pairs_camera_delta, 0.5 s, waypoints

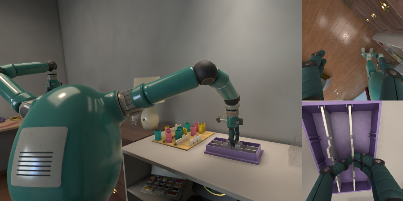R 425 219 915, 11 98 16, 62 -20 76, 0, tips 0 -7 145, 12 7 146, -12 7 146. L -634 8 1182, 7 99 12, 98 -5 -18, 126, tips 0 75 145, 12 -74 147, -12 -74 147. Base. Camera 404, -7 -99 -12

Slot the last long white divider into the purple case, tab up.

R: position x=+0 y=-2 z=+0 rotation rx=-0.1 ry=+0.0 rz=+0.3 grip=+3 thumb thumb_x=+0 thumb_y=-4 thumb_z=+0 index index_x=+0 index_y=+3 index_z=+0 middle middle_x=+0 middle_y=+3 middle_z=+0 | L: position x=+2 y=-1 z=+0 rotation rx=+0.0 ry=+0.0 rz=+0.1 | base forward=+0 left=+0 turn_left=+0.0
